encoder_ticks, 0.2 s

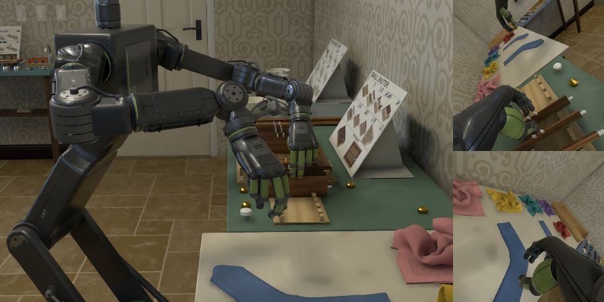R joints 75 64 -75 100 -133 83 -103, 537 -400 155, 0 0 -100, 77 -64 0, 32, tips 15 24 124, 24 70 125, 6 70 125, -10 40 67, -21 39 59. L joints 66 30 -73 81 87 -59 -31, 526 48 71, -1 1 -100, -26 96 1, 17, tips 15 -31 125, 24 -63 125, 7 -63 125, -10 -40 66, -22 -39 60. Torso joints 435. Base. Camera 737 -1396 588, -26 92 -30, 96 27 -2
2896,2773,1191,3184,538,2987,874,32,15,24,124,24,70,125,6,70,125,-10,40,67,-21,39,59,2794,2384,1221,2973,3032,1377,1692,17,15,-31,125,24,-63,125,7,-63,125,-10,-40,66,-22,-39,60,435,0,0,2048

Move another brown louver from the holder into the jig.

2896,2773,1191,3184,538,2988,874,32,15,24,124,24,70,125,6,70,125,-10,40,67,-21,39,59,2778,2380,1219,2963,3026,1391,1681,17,15,-30,125,24,-63,126,7,-63,125,-10,-40,65,-21,-39,59,435,0,0,2048
